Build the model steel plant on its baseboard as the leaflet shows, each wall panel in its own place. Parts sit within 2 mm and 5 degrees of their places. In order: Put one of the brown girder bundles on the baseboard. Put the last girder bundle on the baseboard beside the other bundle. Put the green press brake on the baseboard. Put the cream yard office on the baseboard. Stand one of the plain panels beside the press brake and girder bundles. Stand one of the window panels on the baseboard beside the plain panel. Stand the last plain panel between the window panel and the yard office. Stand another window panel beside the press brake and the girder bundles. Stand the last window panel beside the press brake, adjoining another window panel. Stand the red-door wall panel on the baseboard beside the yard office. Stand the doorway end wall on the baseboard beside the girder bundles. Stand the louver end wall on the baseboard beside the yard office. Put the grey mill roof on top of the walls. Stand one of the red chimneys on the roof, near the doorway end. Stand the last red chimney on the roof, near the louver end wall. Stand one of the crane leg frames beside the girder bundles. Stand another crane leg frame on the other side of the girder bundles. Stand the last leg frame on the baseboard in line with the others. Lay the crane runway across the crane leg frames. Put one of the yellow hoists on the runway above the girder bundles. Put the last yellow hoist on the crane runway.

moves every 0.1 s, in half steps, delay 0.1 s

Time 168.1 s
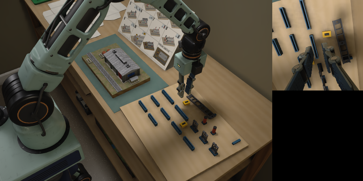C547 R545688423499600500587501549022e487561391

R569506436499502497500
R557508445
R540514463
R523524481500502500500
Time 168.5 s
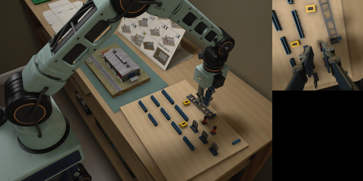C547 R560690409499600500587501548022e495566385

R508524493
R503514499
R500506500
hold
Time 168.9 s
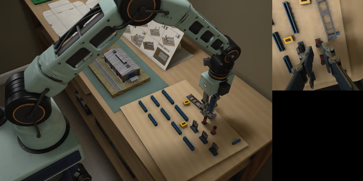C547 R563694406499600500588501548022e498570384

hold
hold
R500512500
R501526498
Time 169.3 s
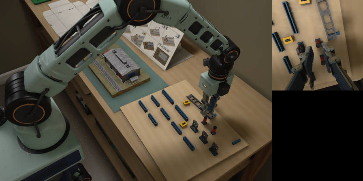C547 R563694406499600500588501548022e498570384

R503536499
R503538499
R500534500
R500526500
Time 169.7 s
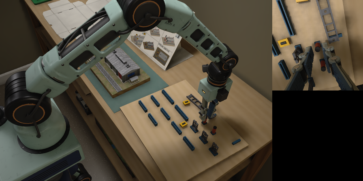C547 R563702406499600500588501548022e501574384

R498514499
hold
R500500500
hold
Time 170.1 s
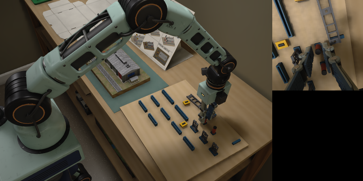C547 R563705406499600500588501548022e502576385

R500500500500500500478
hold
R500500500
hold
hold
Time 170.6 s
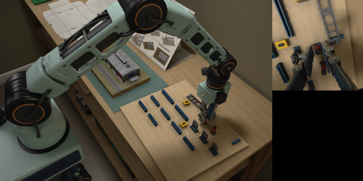C547 R563705406499600500588501548019e502576385

hold
hold
hold
R500492500
